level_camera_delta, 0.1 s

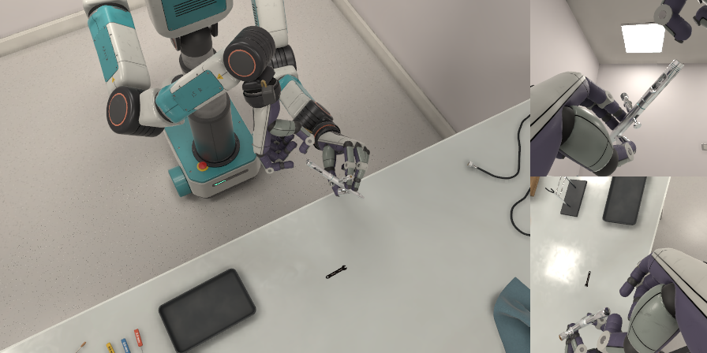R 57 786 444, 80 54 -27, -60 71 -38, 10, tips 18 27 104, 17 68 105, 6 37 87, -9 31 78, -19 32 71. L 144 847 418, 0 12 -99, -57 82 10, 21, tips 15 -30 122, 23 -66 122, 6 -66 123, -8 -29 64, -17 -31 56. Camera 1928, -1 89 46, 100 1 0

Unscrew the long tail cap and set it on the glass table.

R501499500499501499501t500500500i500500500m500500500r499500500l500500501 L500500500500500500485t504476490i499510498m499512496r500500499l501500501
